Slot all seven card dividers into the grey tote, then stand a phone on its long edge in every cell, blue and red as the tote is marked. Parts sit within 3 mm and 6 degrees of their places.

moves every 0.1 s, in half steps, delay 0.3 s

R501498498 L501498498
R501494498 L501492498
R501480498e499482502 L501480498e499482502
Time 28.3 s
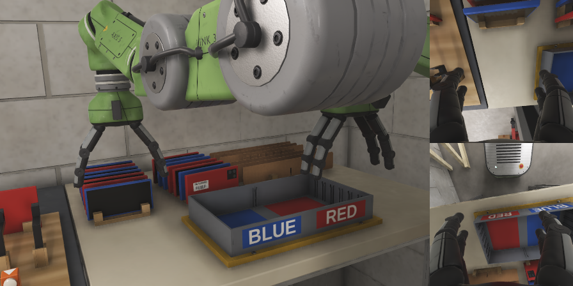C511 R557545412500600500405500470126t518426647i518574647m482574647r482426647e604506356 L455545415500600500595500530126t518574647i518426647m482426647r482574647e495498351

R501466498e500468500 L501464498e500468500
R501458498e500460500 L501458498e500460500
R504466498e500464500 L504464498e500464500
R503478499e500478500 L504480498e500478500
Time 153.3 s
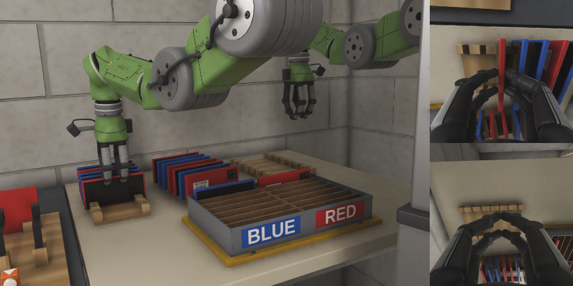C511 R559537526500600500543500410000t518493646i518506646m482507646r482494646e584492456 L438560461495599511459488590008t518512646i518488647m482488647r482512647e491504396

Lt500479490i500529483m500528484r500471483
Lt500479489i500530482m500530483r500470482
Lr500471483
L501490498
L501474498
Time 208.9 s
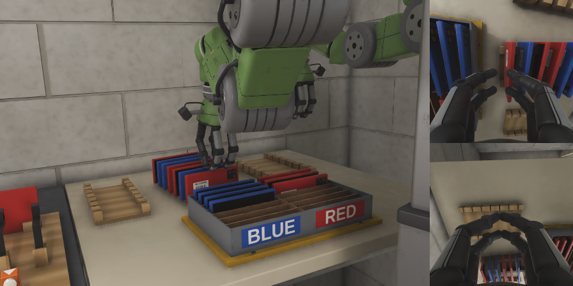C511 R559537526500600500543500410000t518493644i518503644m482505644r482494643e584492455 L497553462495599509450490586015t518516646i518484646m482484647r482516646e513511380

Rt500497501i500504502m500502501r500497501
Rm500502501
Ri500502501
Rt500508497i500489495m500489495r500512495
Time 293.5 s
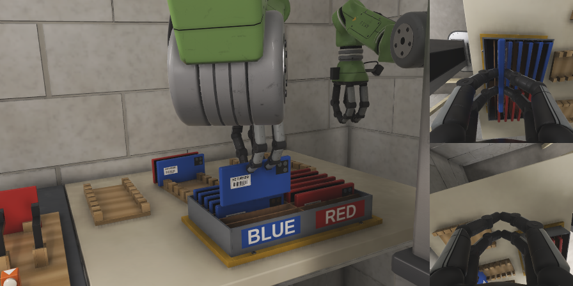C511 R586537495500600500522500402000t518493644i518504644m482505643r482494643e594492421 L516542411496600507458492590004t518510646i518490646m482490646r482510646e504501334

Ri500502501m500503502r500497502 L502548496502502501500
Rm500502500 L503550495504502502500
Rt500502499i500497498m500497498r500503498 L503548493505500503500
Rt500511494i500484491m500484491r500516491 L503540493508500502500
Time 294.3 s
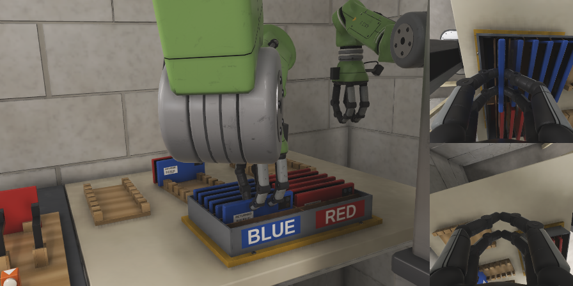C511 R586537495500600500522500402000t518493643i518503643m482505643r482494643e594492421 L517560410495599511458488590004t518510646i518489646m482490646r482510646e502509329

Rt500497501i500503502m500503502r500497502
Rt500497501m500503502 L499500497
Ri500502501m500502501
Rt500508497i500489495m500489495r500511495
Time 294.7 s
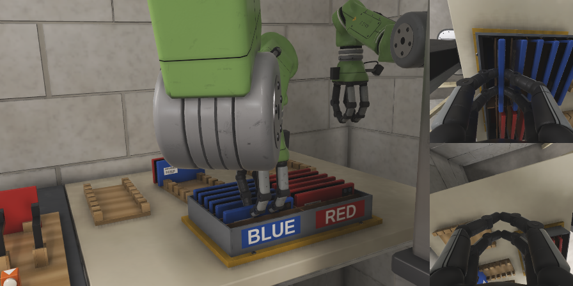C511 R586537495500600500522500402000t518492644i518504644m482506643r482493643e594492421 L517561410494599512458487590004t518509646i518489646m482490646r482510646e502509328

Rt500517492i500477486m500477487r500523487
Rt500519490i500474483m500474483r500526483
Rt500512494i500483490m500483490r500517490 Lt500483492i500525487m500525487r500477488
Rt500504498i500493497m500493497r500507497 Lt500494498i500509497m500509497r500492497
Rt500497501i500503501m500503501r500498501 Lt500501500i500499500m500499500r500501500
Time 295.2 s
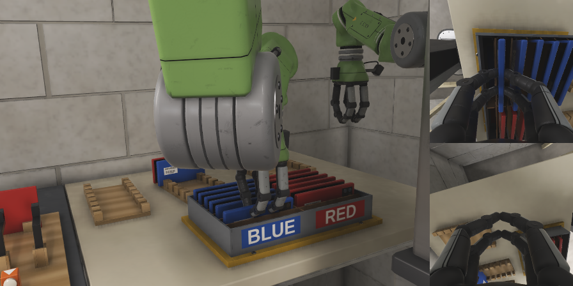C511 R586537495500600500522500402000t518493644i518504644m482505643r482494643e594492421 L517561410494599512458487590004t518509646i518490646m482490646r482510646e502509328

Rm500503501r500498501 L501502498t500501500i500499500m500499500r500501500
Rm500502501r500498501 Lt500501500i500499500m500498500r500501500
Rt500504499i500495498m500495498r500504498 Lt500502500i500498500m500498500r500502500
Rt500513494i500482491m500483491r500517491 Lt500503499i500497499m500497499r500503499
Rt500519489i500473483m500473483r500526483
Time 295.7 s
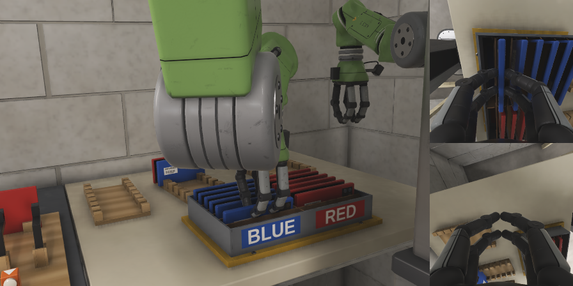C511 R586537495500600500522500402000t518491644i518506645m482508644r482492644e594492421 L517561410494599512458487590008t518512647i518487647m482488647r482512647e502509328

Rt500515491i500478486m500479487r500521487 Lr500502500
Rt500508496i500488493m500489494r500512494 Lm500499500
Rt500500499i500498499m500499500r500502500
Rt500497501i500503501m500503502r500497502 L498496499
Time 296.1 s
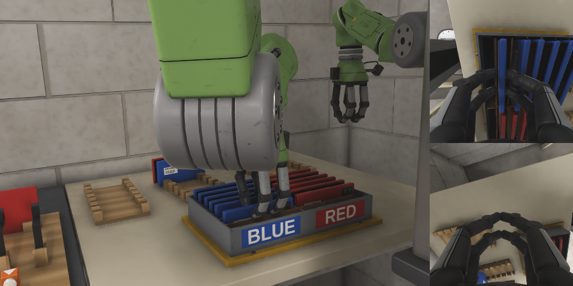C511 R586537495500600500522500402000t518493643i518503644m482505643r482495643e594492421 L517562410495599512458487590014t518515646i518485646m482485646r482515646e502509328

L498492499
L499488502e502506505
Rt500508497i500489495m500489495r500511495e500500500 L498482504e503512508
Rt500517492i500477487m500477487r500523487e500496500 L499472502e504510511
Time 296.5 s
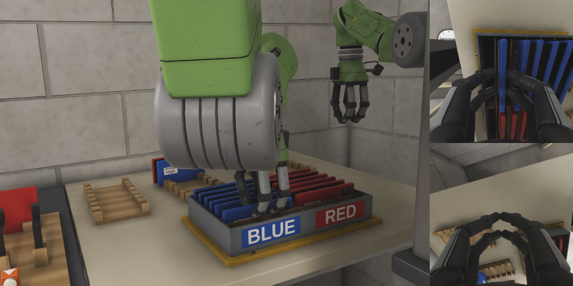C511 R586537495500600500522500402000t518491644i518505644m482507644r482493644e594492421 L517561410495599512458487590015t518515646i518484646m482485646r482516646e502509328

Rt500519490i500474483m500474483r500526483e500494500 L497464507e504506515
Rt500511494i500483490m500483490r500517490 L486474531e513506533
Rt500504498i500493497m500493497r500507497 L471488557500498500500t500501501i500500501
Rt500497501i500502502m500502502r500498502 L460496581
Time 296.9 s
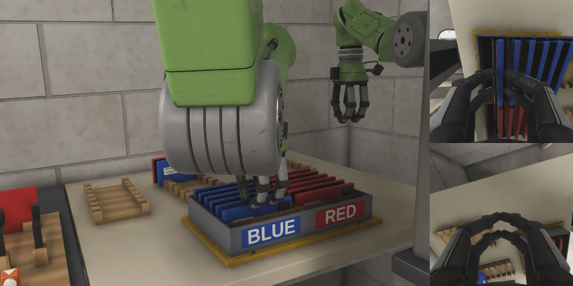C511 R586537495500600500522500402000t518494644i518504644m482505643r482495643e594492421 L517556411495599512458487590015t518515646i518484646m482485646r482516646e503511330

Rm500502501r500497501 L457498592500496500500
Rt500498500m500502500 L454498598
Rt500503498i500496497m500496497r500504497 L453496597499496502500
Rt500512494i500483490m500483491r500518491 L453496595502496501500
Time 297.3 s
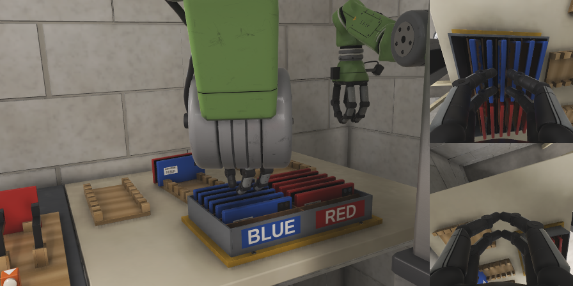C511 R586537495500600500522500402000t518491645i518505645m482507645r482493645e594491421 L510554424495599512457487590016t518516647i518484647m482485646r482516646e506513340

Rt500519489i500474482m500474483r500527483 L453496595502496501500
Rt500515492i500479487m500479487r500521487 L453496595502496501500
Rt500507496i500489494m500488494r500511494 L453496597502496501500
Rt500500501i500499500m500498500r500501500 L453496597502496501500
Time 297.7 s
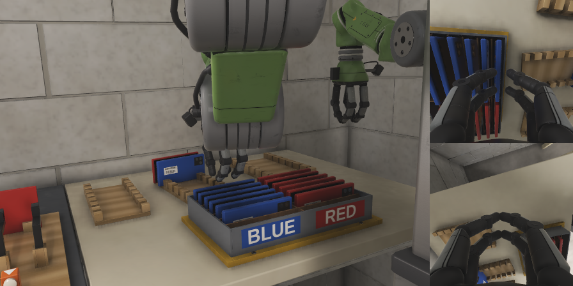C511 R586537495500600500522500402000t518493643i518503643m482505643r482495643e594491421 L499554447495599510455489588016t518516647i518484647m482485646r482516646e507512366

Rt500497502i500503502m500503502r500497502 L453496597502494501500
Rt500497501 L453496595
L455496596502496501500
Rt500508496i500489494m500489494r500511494 L455498596502496501500
